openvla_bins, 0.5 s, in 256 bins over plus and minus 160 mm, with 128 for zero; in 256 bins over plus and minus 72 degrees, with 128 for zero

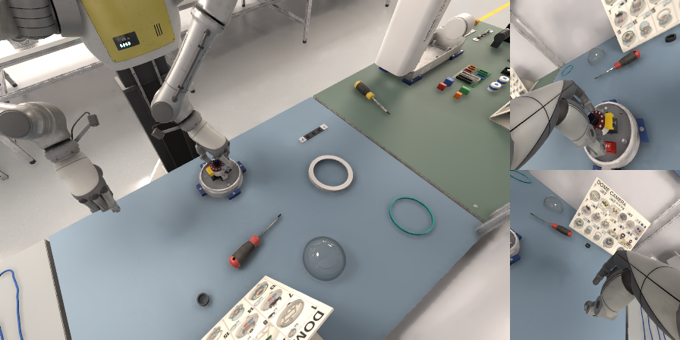R -364 78 656, 5 58 81, 58 64 -49, 22, tips 14 24 134, 16 77 135, 7 47 80, -11 43 71. L -117 -13 791, 5 59 81, -89 -34 31, 23, tips 15 -24 122, 17 -78 123, 7 -47 73, -11 -44 64. Base. Camera 705, -4 -59 -81

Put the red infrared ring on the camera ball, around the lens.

128 128 128 128 128 128 55 128 128 128 128 128 128 128 128 128 128 128 128 128 128 128 128 128 128 59 128 132 129 128 124 129 128 128 128 128 128 128 128 128 128
